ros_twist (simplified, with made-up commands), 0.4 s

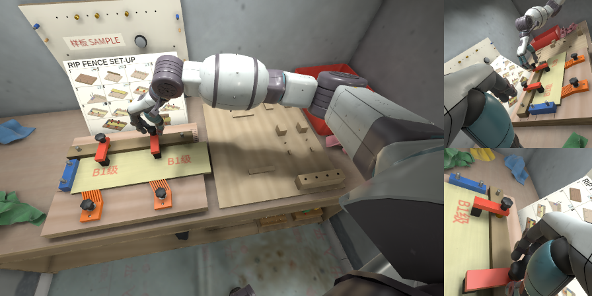R 674 -24 133, 0 -1 -100, 72 69 -1, 37, tips 21 30 153, 34 87 155, 9 86 155. L 636 512 241, 9 -34 -94, -22 91 -35, 119, tips 21 14 152, 30 -130 154, 6 -130 154. Base. Head -27 54. Camera 144 -33 654, 53 -27 -81, -46 -89 0

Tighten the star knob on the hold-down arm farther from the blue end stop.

right_twist: {linear: {x: 0.002, y: 0.002, z: 0.000}, angular: {x: 0.02, y: 0.00, z: 1.38}}
right_gripper: {position: 0.035}
right_thumb: {thumb_x: 0.000, thumb_y: 0.000, thumb_z: 0.000}
right_index: {index_x: 0.000, index_y: -0.003, index_z: 0.000}
right_middle: {middle_x: 0.000, middle_y: 0.000, middle_z: 0.000}
left_twist: {linear: {x: 0.000, y: 0.000, z: 0.000}, angular: {x: 0.00, y: 0.00, z: 0.00}}
left_gripper: {position: 0.119}
left_thumb: {thumb_x: 0.000, thumb_y: 0.000, thumb_z: 0.000}
left_index: {index_x: 0.000, index_y: 0.000, index_z: 0.000}
left_middle: {middle_x: 0.000, middle_y: 0.000, middle_z: 0.000}
cmd_vel: {linear: {x: 0.000, y: 0.000}, angular: {z: 0.000}}
head: {pan: 0.00, tilt: 0.00}
